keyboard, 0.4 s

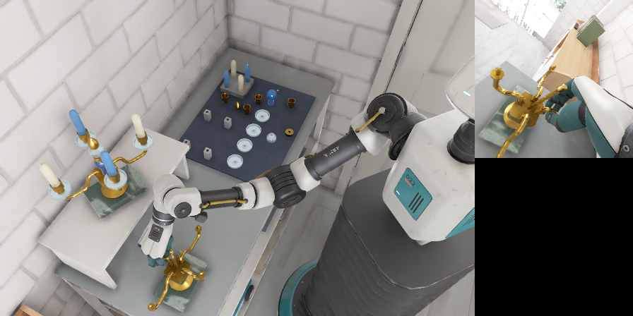R -214 1106 442, 0 100 1, -43 0 -90, 5, tips 15 37 124, 24 57 126, 5 57 126, -10 43 56, -22 42 51. Base. Camera 1272, -1 82 58, 100 1 0

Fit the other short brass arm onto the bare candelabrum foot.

> d1 f2 x5
